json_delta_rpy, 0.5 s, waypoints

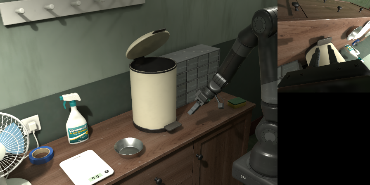R 86 -410 128, 48 -40 -78, 86 39 33, 27. Camera 1051 482 842, -53 -74 -42, -80 60 -5

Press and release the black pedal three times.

{"arm": {"position": {"x": -33.8, "y": 35.6, "z": 21.9}, "rotation": {"roll": -0.1, "pitch": 0.1, "yaw": -0.1}, "grip": 0.86}}
